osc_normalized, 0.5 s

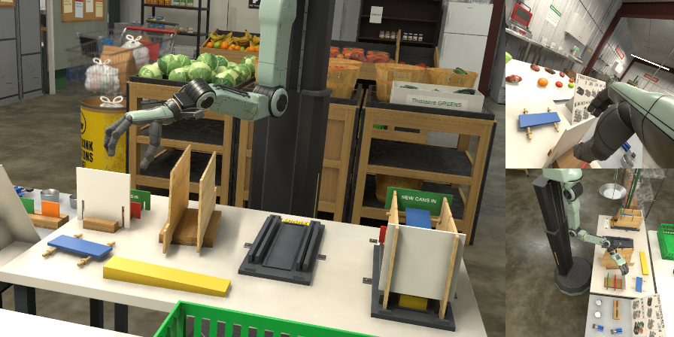R 590 -153 199, 39 -16 -91, 67 -63 39, 73, tips 20 10 149, 27 102 150, 5 101 150, -16 102 145. Base. Camera 1731 781 624, -86 -43 -29, -46 88 7

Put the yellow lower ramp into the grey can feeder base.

[0.452, 0.433, -0.172, -0.124, 0.158, 0.519, -0.26, 0.000, 0.000, 0.000, 0.000, 0.000, 0.000, 0.000, 0.000, 0.000, 0.000, 0.000, 0.000, 0.000, 0.000, 0.000]
